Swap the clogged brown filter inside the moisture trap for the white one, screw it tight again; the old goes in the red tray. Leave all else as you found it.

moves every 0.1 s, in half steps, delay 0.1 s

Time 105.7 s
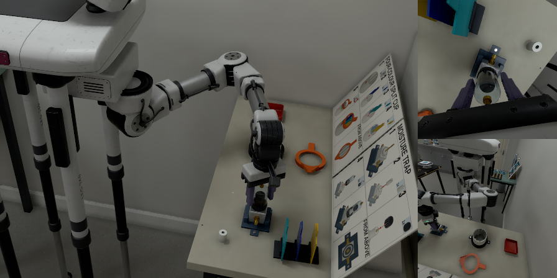C536 R546739504500600500408500460055e529683593

R500500500501614502500e503512498
R500502500500614500500
R500500500498616501500e502514499
R500500500498616501500
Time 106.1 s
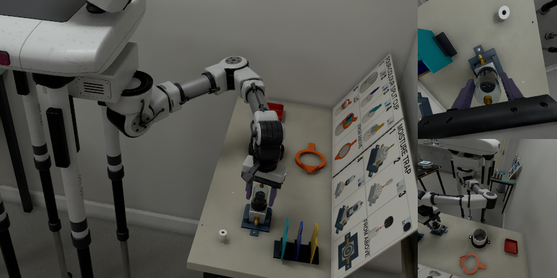C536 R546739504500600500413500550055e530687593

R500500500500616500500
R500502500500616500500e502514499
R500500500501616502500
R500500500501614502500
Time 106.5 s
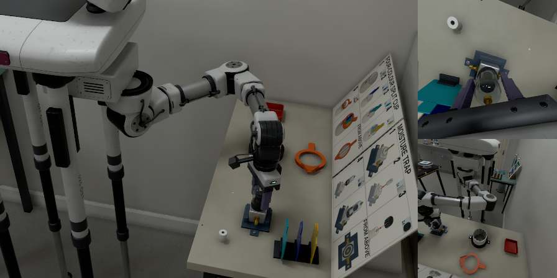C536 R546739504500600500479500598055e530691592

R500500500498614501500e500512500
R500500500498612501460
R500500500500594500460
R499500498500564500460
